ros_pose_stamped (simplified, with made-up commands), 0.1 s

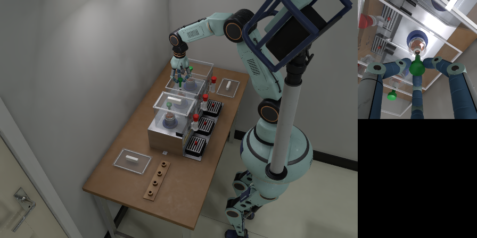R 485 -157 1051, 0 0 -100, 100 0 0, 23, tips 0 -20 146, 17 10 145, -17 9 146. Base. Camera 21 1034 2078, 26 -64 -72, -94 -35 -2
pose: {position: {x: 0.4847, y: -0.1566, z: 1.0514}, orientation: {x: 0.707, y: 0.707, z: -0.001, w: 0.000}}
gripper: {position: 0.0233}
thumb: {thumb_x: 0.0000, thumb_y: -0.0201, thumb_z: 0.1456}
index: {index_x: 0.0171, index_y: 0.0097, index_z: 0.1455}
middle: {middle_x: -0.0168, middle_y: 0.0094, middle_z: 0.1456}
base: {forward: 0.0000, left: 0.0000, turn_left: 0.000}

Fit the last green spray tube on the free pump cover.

pose: {position: {x: 0.4846, y: -0.1561, z: 1.0456}, orientation: {x: 0.707, y: 0.707, z: -0.009, w: -0.007}}
gripper: {position: 0.0083}
thumb: {thumb_x: 0.0000, thumb_y: -0.0142, thumb_z: 0.1433}
index: {index_x: 0.0088, index_y: 0.0054, index_z: 0.1417}
middle: {middle_x: -0.0083, middle_y: 0.0052, middle_z: 0.1418}
base: {forward: 0.0000, left: -0.0001, turn_left: 0.000}
